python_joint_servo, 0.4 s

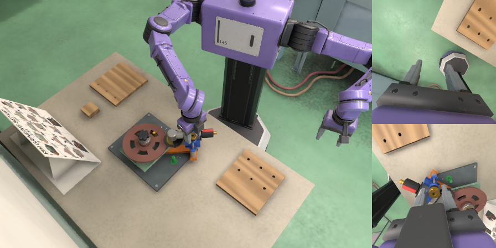R joints 108 5 72 60 82 103 132, 580 1 1008, 0 0 -100, 92 -39 0, 38. L joints 117 93 77 113 -39 -129 -112, 401 451 1022, 0 0 -100, 1 -100 0, 59. Torso joints 737. Base. Camera 1121 276 1965, -50 -28 -82, -43 90 -4
right.servo_j([1.885, 0.085, 1.250, 1.048, 1.431, 1.791, 2.303])
right.gripper.move(0.038)
left.servo_j([2.041, 1.621, 1.338, 1.968, -0.684, -2.259, -1.960])
left.gripper.move(0.059)
torso.move(0.737)
base.move(0.000, 0.000, 0.000)

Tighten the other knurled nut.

right.servo_j([1.896, 0.081, 1.227, 1.045, 1.458, 1.780, 1.265])
